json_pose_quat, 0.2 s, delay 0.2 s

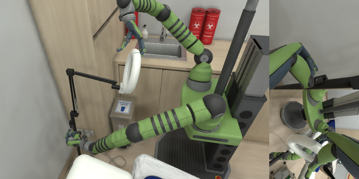R 505 124 1255, 23 70 -68, -88 -15 -45, 82, tips 14 -7 144, 23 92 143, 6 89 144. L 905 219 667, 61 -79 -4, -77 -60 20, 0, tips 22 -48 91, 16 -42 144, 7 -34 81. Camera 325 947 1721, 13 -76 -64, -99 -17 0
{"right": {"position": [0.505, 0.124, 1.255], "rotation": [0.385, -0.750, 0.526, 0.116], "gripper": 0.082, "thumb": [0.014, -0.007, 0.144], "index": [0.023, 0.092, 0.143], "middle": [0.006, 0.089, 0.144]}, "left": {"position": [0.905, 0.219, 0.667], "rotation": [0.369, 0.676, -0.251, 0.586], "gripper": 0.000, "thumb": [0.022, -0.048, 0.091], "index": [0.016, -0.042, 0.144], "middle": [0.007, -0.034, 0.081]}}

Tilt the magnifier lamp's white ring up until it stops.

{"right": {"position": [0.507, 0.124, 1.255], "rotation": [0.386, -0.748, 0.527, 0.116], "gripper": 0.090, "thumb": [0.015, -0.015, 0.145], "index": [0.023, 0.095, 0.145], "middle": [0.006, 0.093, 0.143]}, "left": {"position": [0.907, 0.209, 0.663], "thumb": [0.022, -0.048, 0.092]}}
